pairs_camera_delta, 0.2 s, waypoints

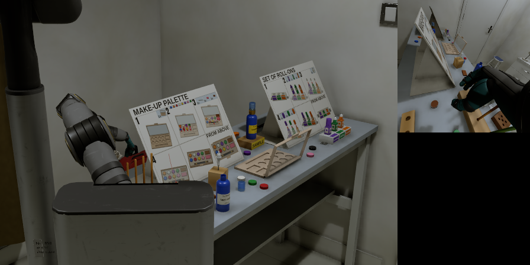R -233 56 1479, -2 70 71, 100 -3 6, 33, tips 13 17 104, 18 62 106, 3 62 105. Base. Camera 739, 0 -94 -34

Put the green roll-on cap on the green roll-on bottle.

position x=-25 y=+70 z=-1 rotation rx=-16.0 ry=-13.6 rz=-8.2 thumb thumb_x=+0 thumb_y=+0 thumb_z=+0 index index_x=+0 index_y=+0 index_z=+0 middle middle_x=+0 middle_y=+0 middle_z=+0 | base forward=+0 left=+0 turn_left=+0.0
